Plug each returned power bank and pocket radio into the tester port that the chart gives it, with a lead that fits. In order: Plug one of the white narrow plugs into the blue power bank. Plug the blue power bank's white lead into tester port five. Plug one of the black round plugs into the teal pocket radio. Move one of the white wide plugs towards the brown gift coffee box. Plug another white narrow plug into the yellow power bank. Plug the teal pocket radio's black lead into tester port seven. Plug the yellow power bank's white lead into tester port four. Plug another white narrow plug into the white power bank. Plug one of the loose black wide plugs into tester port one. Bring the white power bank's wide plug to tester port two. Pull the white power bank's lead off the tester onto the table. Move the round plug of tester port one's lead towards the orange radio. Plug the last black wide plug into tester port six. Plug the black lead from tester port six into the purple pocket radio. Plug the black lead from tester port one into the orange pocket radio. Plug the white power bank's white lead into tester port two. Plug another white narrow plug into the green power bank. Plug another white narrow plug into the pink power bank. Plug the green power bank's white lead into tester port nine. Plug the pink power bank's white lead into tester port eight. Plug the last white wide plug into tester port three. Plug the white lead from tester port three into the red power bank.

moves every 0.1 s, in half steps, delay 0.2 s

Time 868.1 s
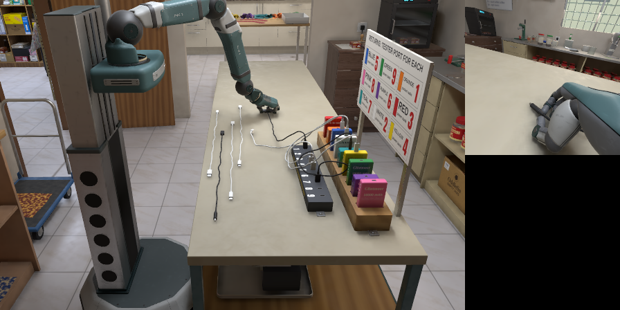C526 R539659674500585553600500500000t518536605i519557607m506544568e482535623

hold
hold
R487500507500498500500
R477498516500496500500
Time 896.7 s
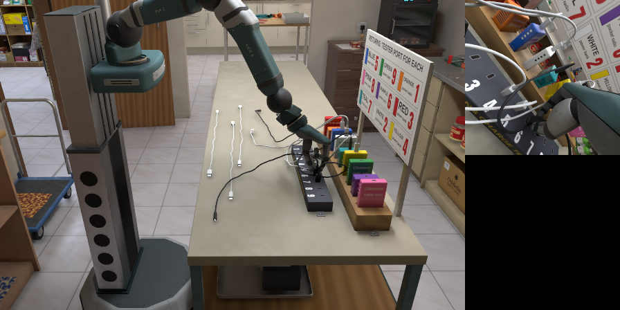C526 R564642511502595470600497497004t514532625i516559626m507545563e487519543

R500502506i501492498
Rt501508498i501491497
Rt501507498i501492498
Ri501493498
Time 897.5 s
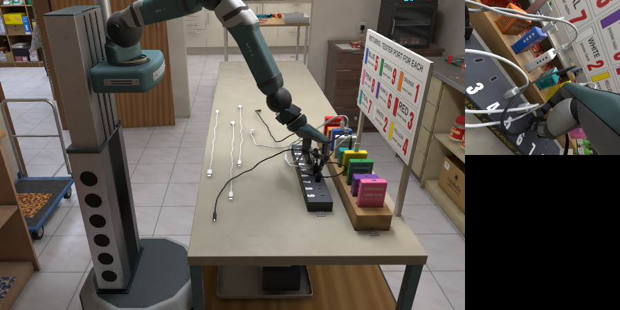C526 R564642512502595470600497498004t514532625i516558626m507544568e487519544

hold
hold
R500502500500500498500t501509498i501491497
R500504500499500496500t502511497i502488496m500500498
R498504500500502494500t502513497i502487496m500500497
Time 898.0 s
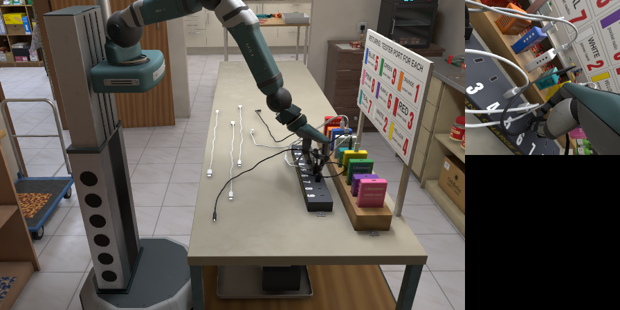C526 R564642512502595470600497498004t514532625i516558626m507544568e487519544

R498506500503504495500t502515496i502485495
R500508500503506497500t502517495i503483494m500500497
R500508498504504499500t503519494i504481493m500501498
Rt504521493i504480492m500501498
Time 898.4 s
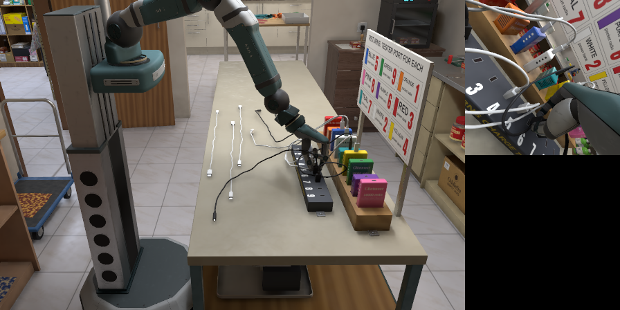C526 R563642512505595471600493495003t514532625i516558626m507544565e487519544

R498506500502502500500t504523492i503478490
hold
hold
Ri504478491
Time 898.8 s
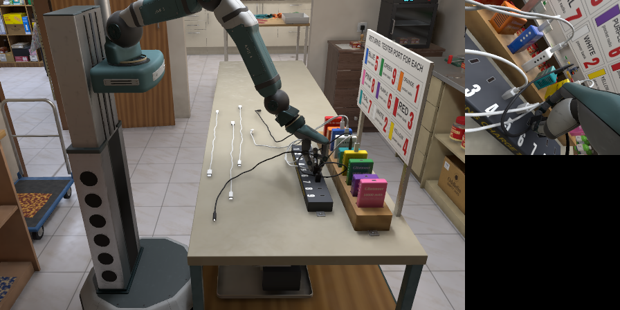C526 R563642512505596472599493493003t513533625i517558626m507545563e487519544

hold
hold
hold
hold
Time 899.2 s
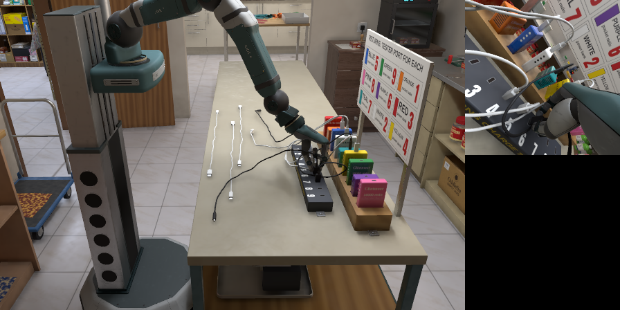C526 R563642512505596472599492493002t513534624i519558626m507545563e487519544

hold
hold
R498508500510510498500t505525490i501474488
R498508500517520494500t505529488i502470485
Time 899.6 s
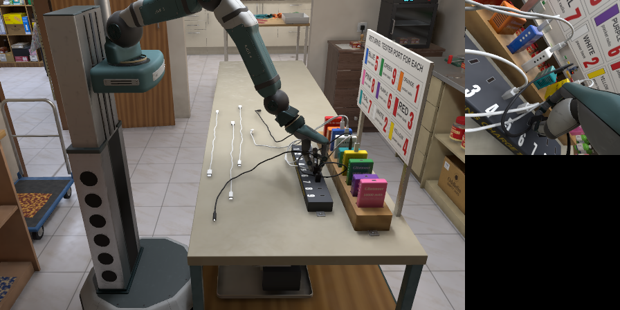C526 R563642512505596472599492493002t513534624i520558626m507545563e487519543

R496508501516520492500
R496510499511514493500t507529488
R498512499509510496500
R498514500507510496500
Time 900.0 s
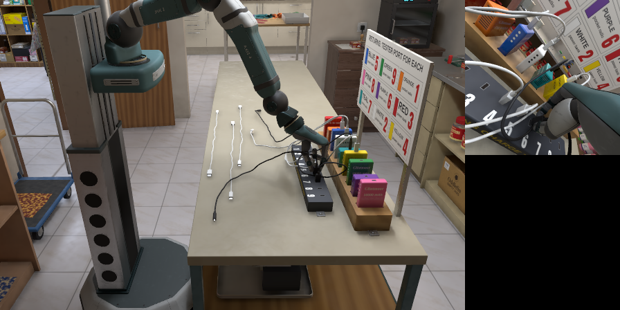C526 R563642512507598480597489481002t510534624i516558626m507545563e487519543

R498514500506506499500
hold
hold
hold
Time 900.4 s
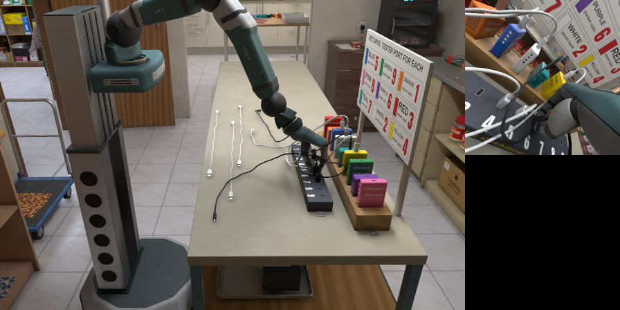C526 R563643512509598484596487475002t509535624i516558626m507545563e487520542

hold
hold
R497510503t508527489i505471486
R497508505t508526490i505472487
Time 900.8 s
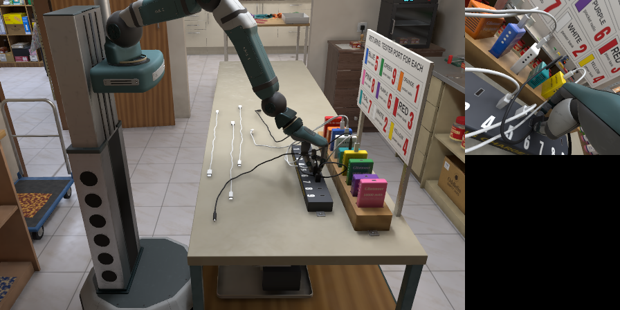C526 R563643512509598484596487475002t509535624i516558626m507545563e487520542

R500510506
R500510508t508525491i504473488
Rt508524491i504474488
R499512504
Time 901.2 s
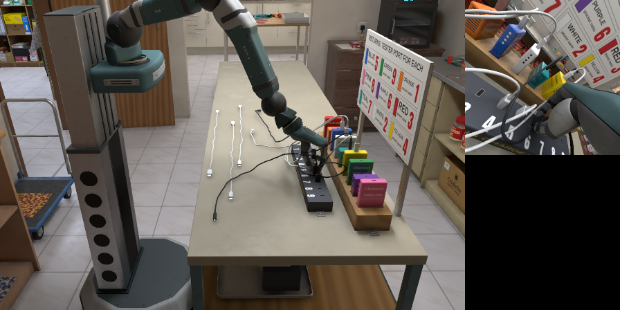C526 R563642513509598484596487475001t509535624i517558626m507545563e487519543

R499512504
R499512504i505474489
hold
hold
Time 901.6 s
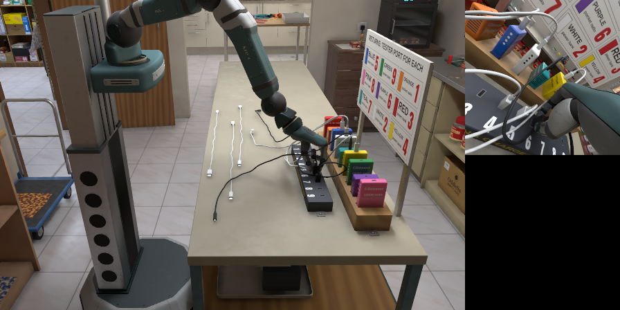C526 R563643513509598484596487475002t509535624i516558626m507545563e487519543

hold
hold
hold
R499512504t509526490i506471487
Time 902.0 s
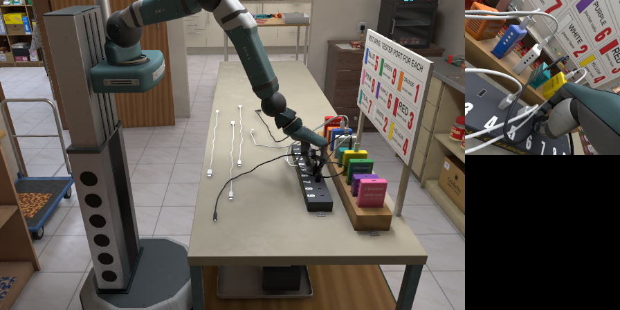C526 R563643513509598484596487475002t509535624i516558626m507545563e487520543

R499514504t509529488i506468485
R501516504t509530487i507468484
R501518504
hold
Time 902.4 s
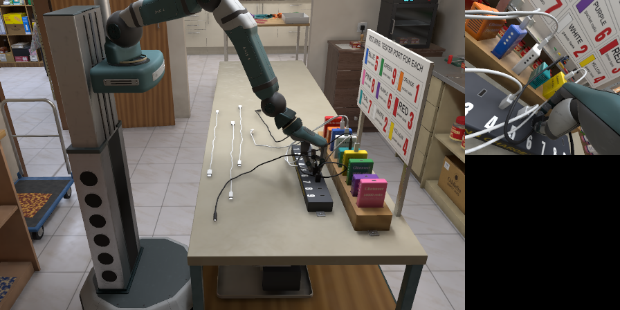C526 R563643513509598484596487475001t509535624i516558626m507545563e487520543

R499516502
hold
hold
R499516504
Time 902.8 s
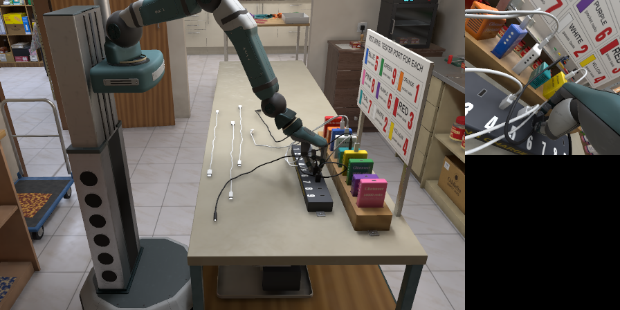C526 R563643513509598484596487475001t509535624i516558626m507545563e487520543

Rt510533485i507465481
R499518504t510535484i508463480
R499520504t510535483i508462479
R499524504
R499526504502500501500
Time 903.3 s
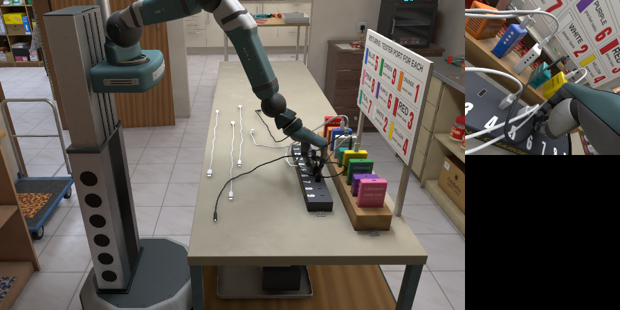C526 R563643513509598484596487475001t508535624i516558626m507545563e487520543

hold
hold
hold
hold
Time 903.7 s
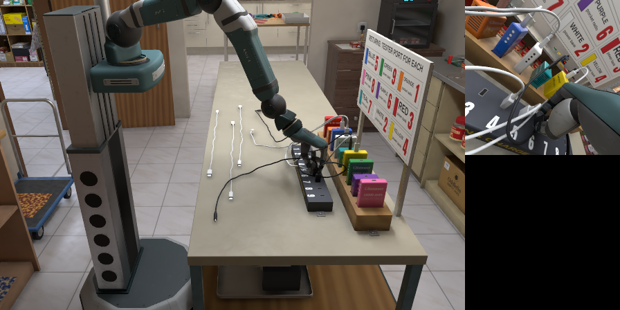C526 R563645513509598484596487475001t508536623i516558626m507545563e487521543

hold
hold
hold
hold
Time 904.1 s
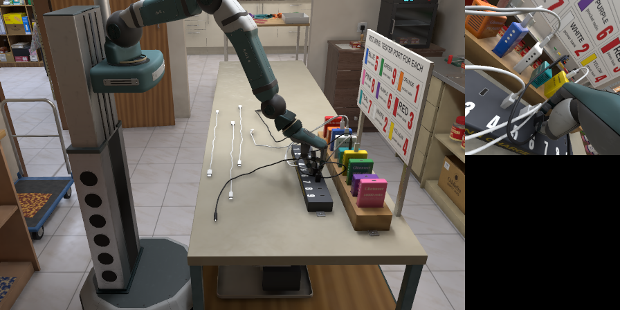C526 R563645513510598484596487475001t507536623i516558626m507545563e487521543

hold
hold
hold
hold
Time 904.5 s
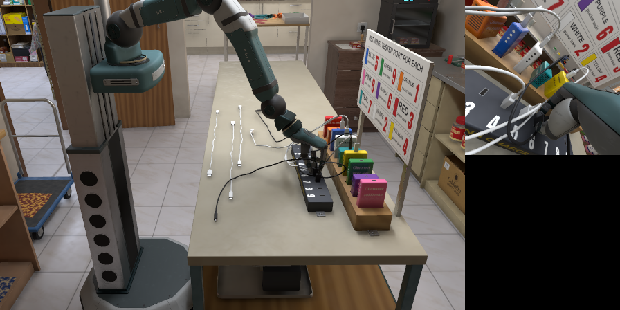C526 R563645513510598484596487475001t507536623i516558626m507545563e487521543

hold
hold
hold
hold
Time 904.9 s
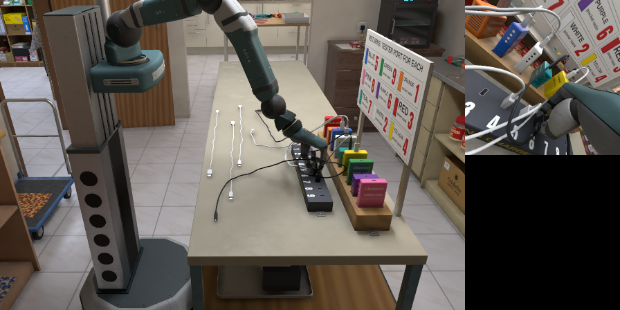C526 R563645513510598484596487475001t507536623i516558626m507545563e487521543

hold
Rt511535484
R499510504t511530487i506467482m500500501
R499504504t509513496i503485493m500499505
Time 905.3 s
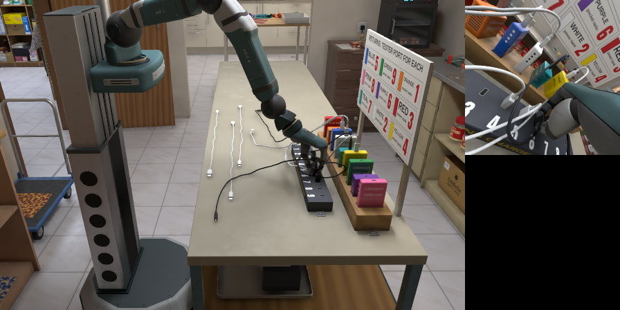C526 R563645513510598484596487475001t507536623i516558626m507545563e487521543

R499504502t508494500i500505498m500499509
Rt507489501i498511499m500499506
Rt507488501i498511499m499500508
R501500504t502492501i498509500m499500508
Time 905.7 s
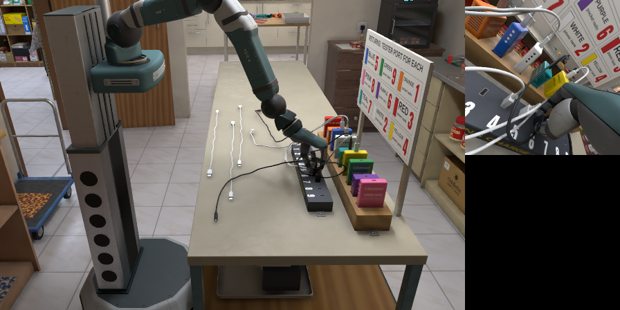C526 R563645513509598485596487475004t512533623i517561625m507544568e487521543

R502490508t500497500i499503500
R503474512500498500500t499500500i500499501m500501505
R501456512
R494442510m500501500
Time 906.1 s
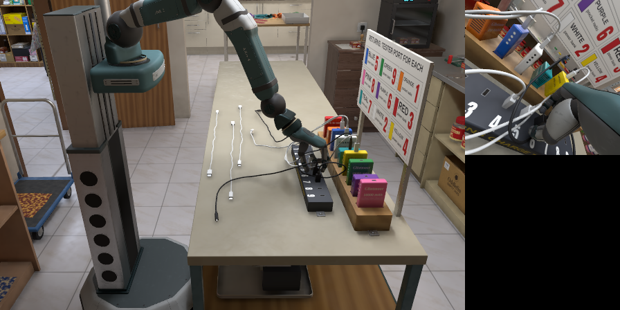C526 R563643514509598485596488475018t516524624i515571625m506543576e487518544

R487420505m500500498
R482402502
R480396501m500500498
R481402499
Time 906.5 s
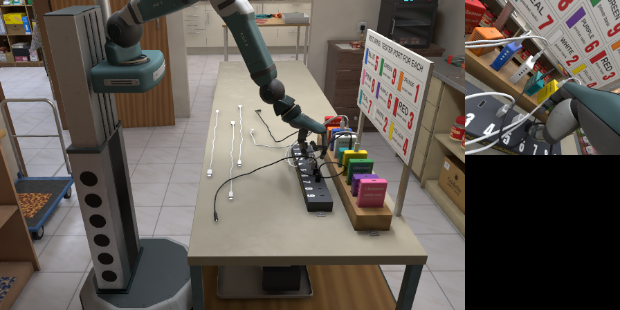C526 R561628516509598485596487476017t515524624i515569626m506544576e481504546

R485420500500502502500
R487442499
R494468500
R500488498500500500500
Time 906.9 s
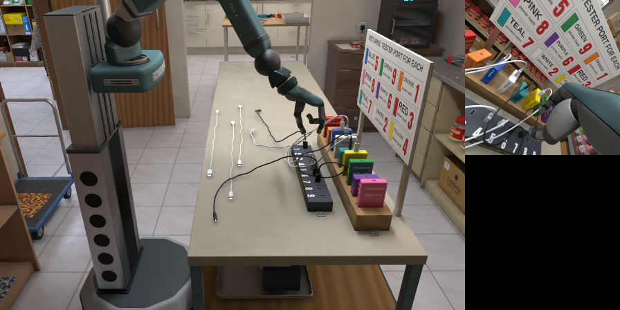C526 R557609516509598485596487475017t515524624i515569626m506544575e472491549

R500500500
R500502500
hold
hold
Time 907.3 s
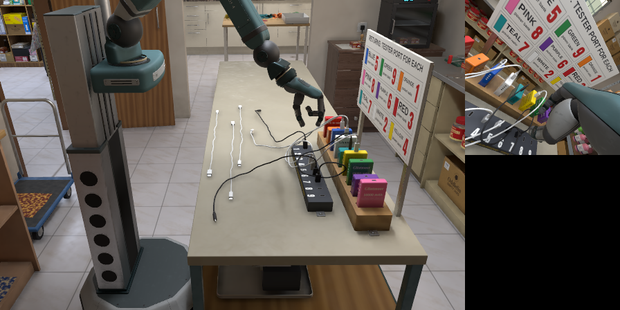C526 R557607516509598485596487475017t515524624i515569626m506544575e471490550

Rt500499500i500502500
Rt500492501i499511501
Rt500479502i499523501
Rt500470500i500527499
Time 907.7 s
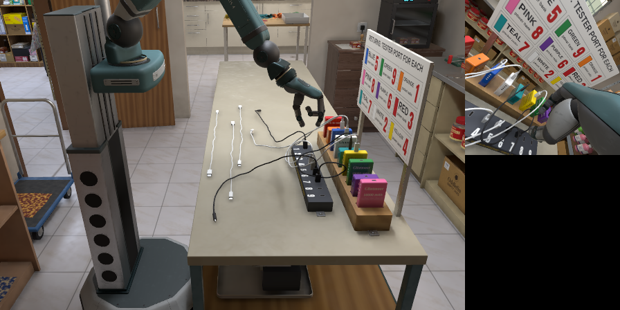C526 R557607516509598485596488475019t515523624i515570626m506544575e471490550

Rt500473497i501524497
hold
Ri500507498
hold
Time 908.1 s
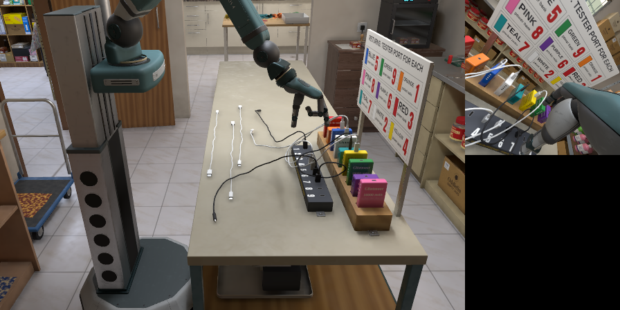C526 R557607516509598485596488475066t515492624i515602625m506544574e471490550

hold
hold
R478502485498502500500t500512502i500494502
R451504467497504503500t500516500i500489502
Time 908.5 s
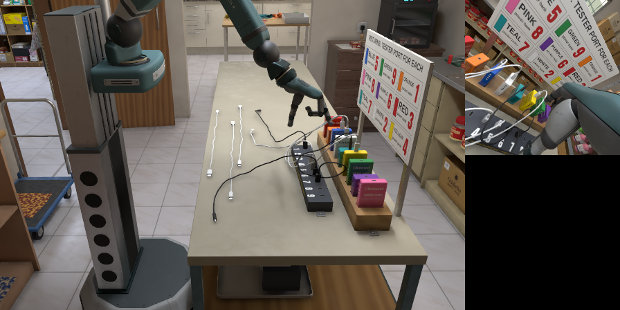C526 R557607516509598485596488475071t515488623i515606624m506544574e471490550

R428506452495506505500t500515497i500488501
R418508444495508505500t500511492i500489497
R411512440493510506500t501512484i500490491
R408514438493510506500t501509486i501487482
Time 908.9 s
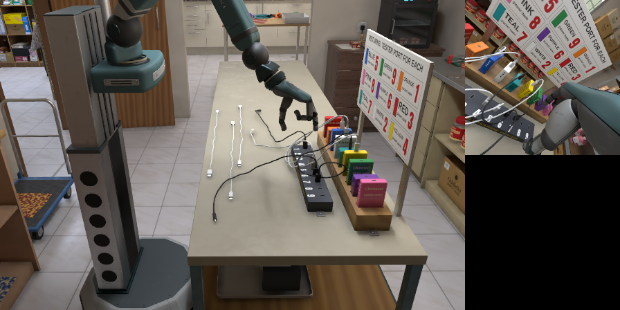C526 R543608507505598481595489471045t515507621i515591625m506544574e466487546

R408520438494510508500t501511490i501490485
R410530438494510508500t501511497i501491492
R415542439496512507500t501512499i501490499
R418550442496512507500t500505500i500497500
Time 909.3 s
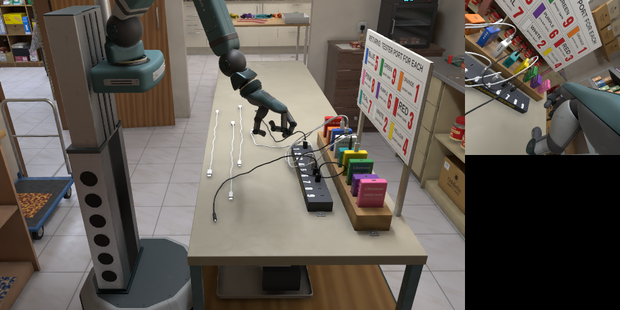C526 R523613495499597476593492464024t517521607i516576608m506544574e461486539

R418558444496510509500t500504498i501494497m500500498
R420562446494508510500t501502500i501495500m500499500
R425568449496508507500t500499500
R428570450496510507500t500500501i500497501m500500501
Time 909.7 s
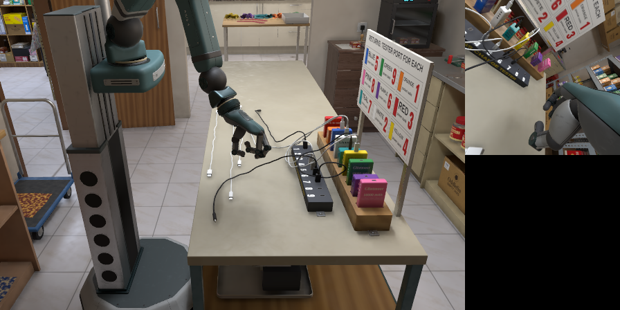C526 R506625483492596474591496458012t517528606i517567606m506544573e459492529

R433572455498510507500t500500499i500497499
R441570461497508505500t501508497i502491496m500500497
R455560470497506503500t500502499i500497499m500500499
R468546477499504502500t500506499i500495499m500500498
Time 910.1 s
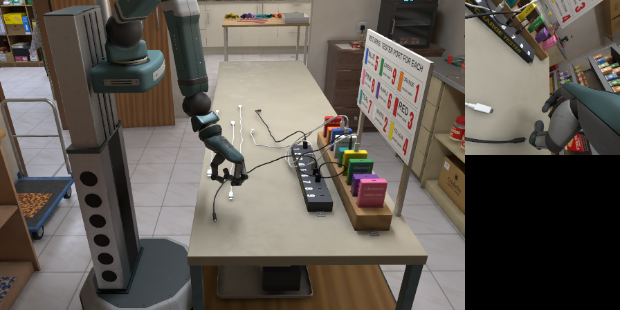C526 R492640474485595473587499452008t518530605i518562606m506543574e459504517

R481526488t500497502i499505503m500500502
R493508496i499505502
R498500499500500500500
hold
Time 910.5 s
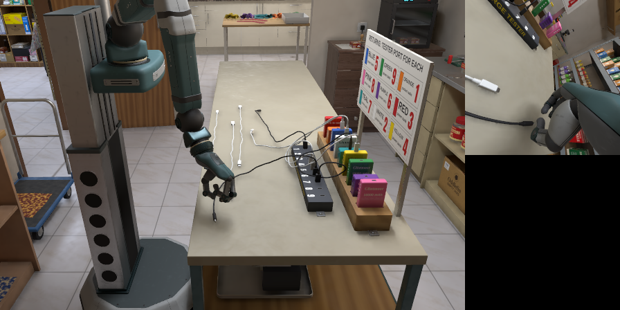C526 R488647471484595472586500450007t518531606i518563608m506543574e458510513

R500504500500500498500
R495524497495500497500
R492544494493500498500
R492550492493502498500
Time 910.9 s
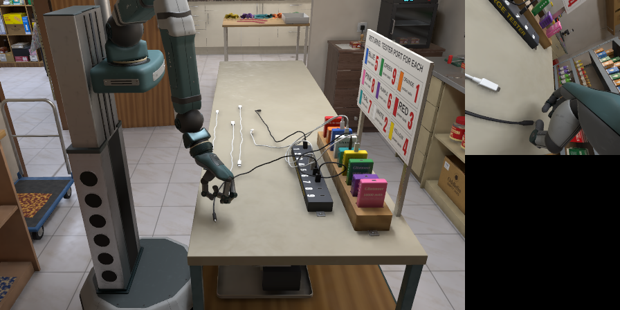C526 R488649471484594471586499449010t518529607i517565608m506543574e458512512

R492546492493502498500
R494534493
R497520497
R498510500
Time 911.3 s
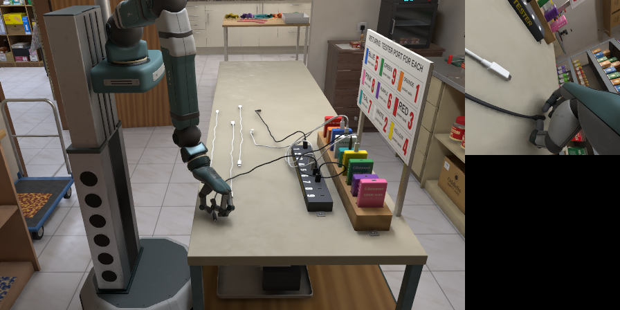C526 R486658469486593467586495449010t518529607i517565608m506543574e459522508

hold
hold
R500504500t500504501i500495500
hold
Ri500495500
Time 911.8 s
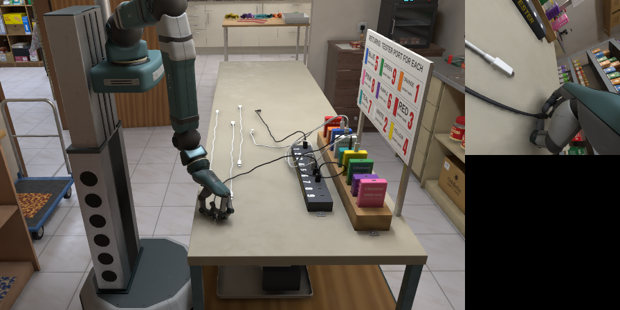C526 R486659469486593467586495449008t517530606i518564608m506543574e459522508

Rt501502500i501495500
Ri501495500
Rt501498500i501495500
Rt501498500i499500500
